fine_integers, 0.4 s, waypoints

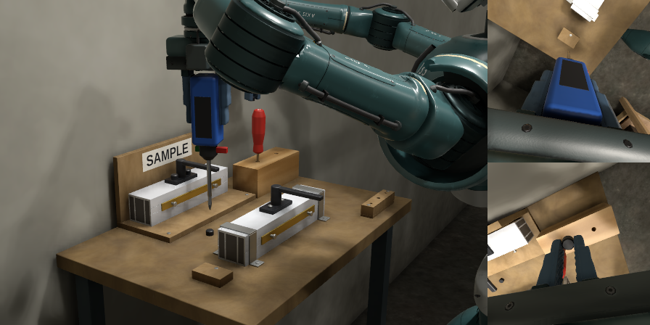R 597 -233 220, 8 -2 -100, -27 -96 0, 15. L 398 263 286, -1 -1 -100, -96 -27 1, 42. Base. Camera -127 1052 497, 48 -83 -29, -86 -50 0
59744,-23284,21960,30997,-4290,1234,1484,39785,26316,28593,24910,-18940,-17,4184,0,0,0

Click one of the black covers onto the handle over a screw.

54136,-11103,23906,28805,-11869,883,0,39791,26293,28705,24910,-18941,-7,3184,-10,-5,3
